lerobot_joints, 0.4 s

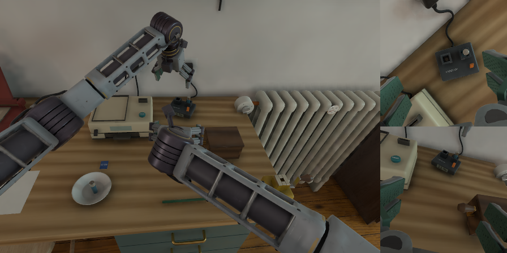R joints 88 4 -93 94 -144 60 70, 587 261 152, 67 48 -56, 58 -81 0, 112. L joints 70 35 -35 60 -139 96 25, 785 447 167, 33 12 -93, 34 -94 0, 112. Torso joints 220. Camera 219 -31 603, 61 41 -67, 61 -78 8
{"right_j1.pos": 88.4, "right_j2.pos": 4.3, "right_j3.pos": -92.6, "right_j4.pos": 94.2, "right_j5.pos": -143.6, "right_j6.pos": 59.5, "right_j7.pos": 70.4, "right_grip.pos": 100, "left_j1.pos": 70.1, "left_j2.pos": 34.6, "left_j3.pos": -35.2, "left_j4.pos": 59.6, "left_j5.pos": -139.1, "left_j6.pos": 96.1, "left_j7.pos": 24.6, "left_grip.pos": 100, "t1.pos": 219.6}

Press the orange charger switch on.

{"right_j1.pos": 88.4, "right_j2.pos": 4.3, "right_j3.pos": -92.6, "right_j4.pos": 94.1, "right_j5.pos": -143.5, "right_j6.pos": 59.5, "right_j7.pos": 70.3, "right_grip.pos": 100, "left_j1.pos": 69.3, "left_j2.pos": 36.3, "left_j3.pos": -34.5, "left_j4.pos": 64.2, "left_j5.pos": -137.8, "left_j6.pos": 99.6, "left_j7.pos": 26.2, "left_grip.pos": 100, "t1.pos": 219.7}
